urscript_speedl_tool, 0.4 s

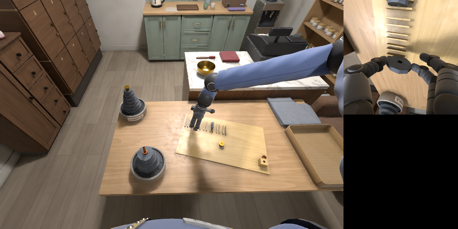R 145 809 630, -10 97 22, -20 20 -96, 70, tips 0 -45 176, 15 58 178, -15 37 176. Base. Head 0 50. Camera 1727, 0 77 64, 100 0 0

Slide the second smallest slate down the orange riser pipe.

speedl(in_tool([-0.092, 0.105, -0.093, -0.12, -0.51, 1.23]), a=5)
rq_move(163)
set_thumb([0.000, 0.000, 0.000])
set_index([0.000, 0.000, 0.000])
set_middle([0.000, 0.000, 0.000])
set_base([0.000, 0.000, 0.000])
set_head([0.00, 0.00])
